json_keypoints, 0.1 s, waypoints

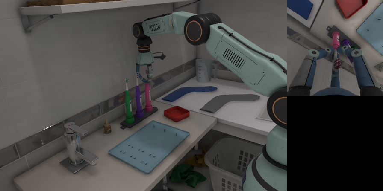R 644 -140 186, 0 -4 -100, -14 99 -4, 7, tips 0 -11 146, 11 7 145, -9 6 145. Base. Camera -75 696 573, 61 -69 -39, -76 -65 -6
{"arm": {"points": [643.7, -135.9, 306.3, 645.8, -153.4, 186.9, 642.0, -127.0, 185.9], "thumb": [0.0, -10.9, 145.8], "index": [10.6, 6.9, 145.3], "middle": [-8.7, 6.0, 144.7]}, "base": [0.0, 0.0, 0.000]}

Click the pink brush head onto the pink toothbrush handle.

{"arm": {"points": [643.7, -136.2, 305.3, 645.2, -150.1, 185.7, 642.3, -130.3, 185.1], "thumb": [0.0, -7.9, 144.7], "index": [6.6, 4.9, 143.3], "middle": [-5.7, 4.9, 143.7]}, "base": [-0.4, 0.1, 0.000]}
